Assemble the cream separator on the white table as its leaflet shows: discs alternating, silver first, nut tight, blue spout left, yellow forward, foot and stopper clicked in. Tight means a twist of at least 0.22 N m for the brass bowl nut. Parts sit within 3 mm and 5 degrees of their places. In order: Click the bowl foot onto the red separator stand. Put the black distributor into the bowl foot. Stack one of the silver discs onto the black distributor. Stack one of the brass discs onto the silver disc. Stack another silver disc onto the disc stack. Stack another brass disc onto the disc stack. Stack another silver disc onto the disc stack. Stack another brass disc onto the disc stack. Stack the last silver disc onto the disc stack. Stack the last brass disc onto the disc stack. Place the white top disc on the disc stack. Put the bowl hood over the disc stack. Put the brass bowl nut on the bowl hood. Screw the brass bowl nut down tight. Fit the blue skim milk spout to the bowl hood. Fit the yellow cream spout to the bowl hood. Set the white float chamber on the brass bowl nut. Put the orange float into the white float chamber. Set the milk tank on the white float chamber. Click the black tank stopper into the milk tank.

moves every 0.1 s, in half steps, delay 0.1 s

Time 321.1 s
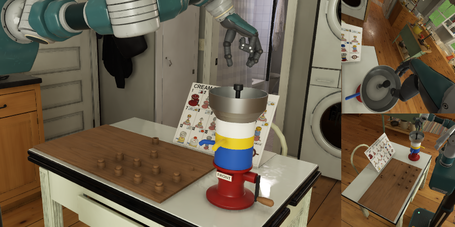C516 R551528499500600497599500511047t514515624i524578625m506577625r490540560l479539555e480496428

R496466501r500500502l500500502
R496482501
Rr500500502
Rr500500502l500500502
Rr500500502
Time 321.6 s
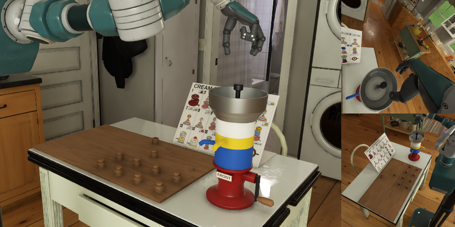C516 R551522499500600497599500511060t514509624i524584625m506584625r490540563l478539557e482497430

Rr500500502
Rl501500501
Rr500500501
hold
hold
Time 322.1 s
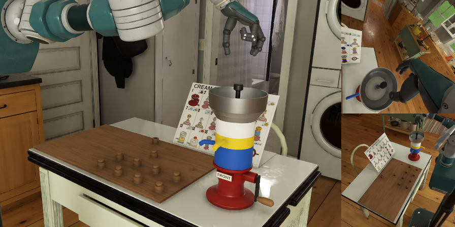C516 R551522499500600497599500511060t514509624i524584625m506584625r490540566l479539559e482497430

hold
hold
hold
hold
hold
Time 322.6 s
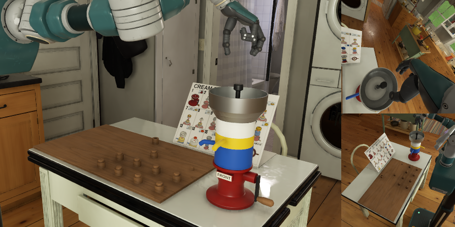C516 R551522499500600497599500511060t514509624i524584625m506584625r490540566l479539559e482497430

done
